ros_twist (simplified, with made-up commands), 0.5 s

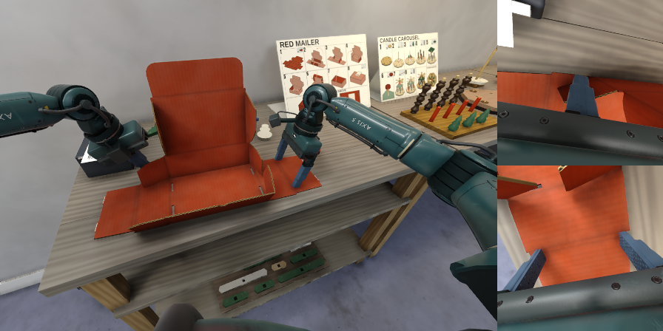R 516 -254 17, 0 27 -96, 100 1 0, 110. L 584 115 56, 18 -31 -93, 0 -95 32, 0. Base. Camera 108 -22 408, 74 -21 -64, -28 -96 0

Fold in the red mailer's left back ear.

right_twist: {linear: {x: 0.000, y: 0.000, z: 0.000}, angular: {x: 0.00, y: 0.00, z: 0.00}}
right_gripper: {position: 0.110}
left_twist: {linear: {x: -0.030, y: -0.142, z: -0.010}, angular: {x: -0.01, y: -0.55, z: 0.19}}
left_gripper: {position: 0.000}
cmd_vel: {linear: {x: 0.000, y: 0.000}, angular: {z: 0.000}}
